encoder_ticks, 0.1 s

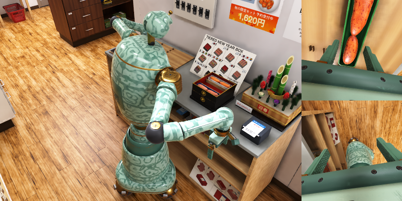R joints 105 135 -93 128 -130 114 -154, 165 -548 159, 1 0 -100, -94 -34 -1, 110. L joints 61 99 -81 88 118 -72 -64, 306 638 46, 0 0 -100, -95 -32 0, 58. Torso joints 292. Base. Camera -406 -1123 1112, 30 70 -65, 91 -42 -4
3246,3579,994,3500,570,3348,291,110,2740,3177,1128,3049,3392,1223,1318,58,292,0,0,2048

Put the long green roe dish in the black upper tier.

3246,3579,994,3500,570,3348,292,110,2740,3177,1130,3048,3393,1221,1319,37,292,0,0,2048
